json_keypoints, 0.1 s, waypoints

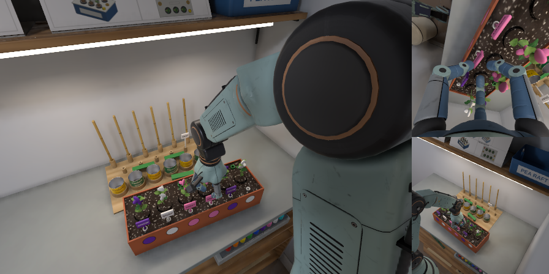R 384 -32 1032, 4 -5 -100, 100 -7 5, 28, tips 0 -22 147, 19 11 146, -19 11 147. Base. Camera 45 169 1574, 68 -37 -63, -48 -88 0
{"arm": {"points": [379.4, -25.9, 1151.4, 360.6, -30.7, 1030.6, 408.2, -33.9, 1032.8], "thumb": [0.0, -22.2, 146.5], "index": [18.8, 11.0, 146.3], "middle": [-18.8, 10.7, 146.6]}, "base": [0.0, 0.0, 0.000]}

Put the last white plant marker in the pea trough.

{"arm": {"points": [388.5, -30.7, 1211.4, 368.8, -35.4, 1090.7, 417.6, -38.7, 1092.8], "thumb": [0.0, -22.8, 146.5], "index": [20.0, 12.0, 146.3], "middle": [-19.9, 11.4, 146.6]}, "base": [0.0, 0.3, 0.000]}
